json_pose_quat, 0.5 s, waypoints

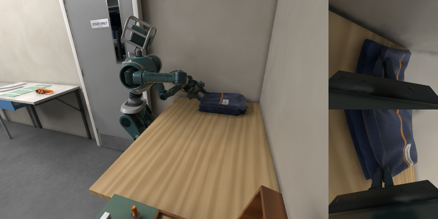R 491 83 890, 73 9 -68, 68 -12 72, 7. L 524 260 890, 73 22 -65, 68 -12 72, 7. Base. Camera 519 -1249 1402, -23 88 -40, 97 23 -6
{"right": {"position": [0.491, 0.083, 0.890], "rotation": [0.234, 0.674, 0.619, 0.328], "gripper": 0.007}, "left": {"position": [0.524, 0.260, 0.890], "rotation": [0.193, 0.651, 0.634, 0.371], "gripper": 0.007}, "base": [0.000, 0.000, 0.000]}

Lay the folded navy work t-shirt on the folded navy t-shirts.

{"right": {"position": [0.490, 0.085, 0.891], "rotation": [0.237, 0.672, 0.619, 0.331], "gripper": 0.023}, "left": {"position": [0.522, 0.261, 0.891], "rotation": [0.194, 0.650, 0.634, 0.371], "gripper": 0.023}}
